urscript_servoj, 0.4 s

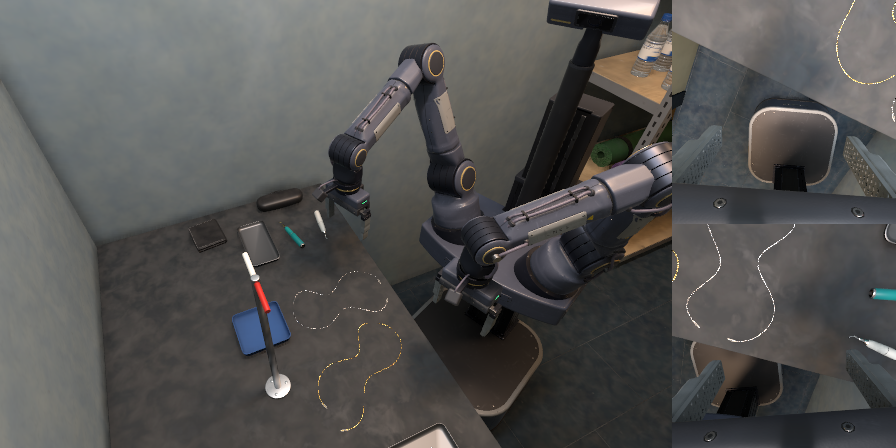R joints 3 9 1 101 -21 70 5, 406 -295 182, 0 1 -100, 0 -100 -1, 110. L joints -26 26 0 93 -19 71 34, 436 75 183, 0 1 -100, 0 -100 -1, 110. Torso joints 447. Base. Camera 1005 264 964, -51 -51 -69, -70 71 0
servoj([0.0562, 0.1621, 0.0211, 1.7624, -0.3748, 1.2276, 0.0941]) # right
rq_move(0) # right
servoj([-0.4590, 0.4535, -0.0008, 1.6231, -0.3307, 1.2438, 0.5930]) # left
rq_move(0) # left
set_torso([0.447])
set_base([0.000, 0.000, 0.0000])

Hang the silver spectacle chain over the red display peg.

servoj([0.0534, 0.1634, 0.0225, 1.7623, -0.3766, 1.2289, 0.0988]) # right
servoj([-0.4561, 0.4517, -0.0016, 1.6242, -0.3298, 1.2425, 0.5898]) # left
set_base([0.043, 0.071, 0.1597])
